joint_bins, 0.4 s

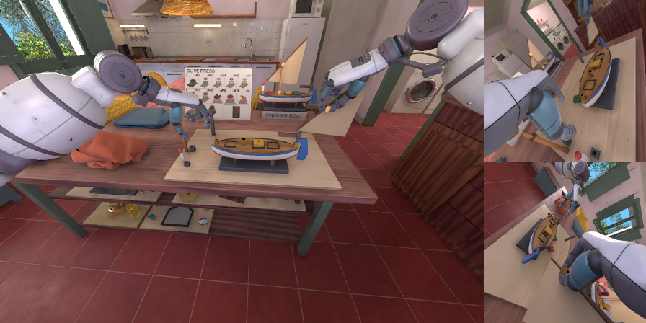R joints 123 55 -62 94 105 -71 -54, 823 -242 232, 41 3 -91, 8 99 7, 1, tips 22 44 153, 24 74 155, 9 56 79. L joints 102 56 -47 109 80 -67 -2, 783 208 154, 21 -9 -97, -66 72 -21, 44, tips 21 -14 153, 21 -102 154, 8 -54 93. Torso joints 269. Base. Camera 268 6 411, 79 6 -61, 7 -100 0

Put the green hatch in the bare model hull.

128 128 128 128 128 128 128 0 128 128 128 128 128 128 128 128 128 134 92 110 100 117 123 74 93 128 128 128 128 128 128 128 128 128 128 128 128 128
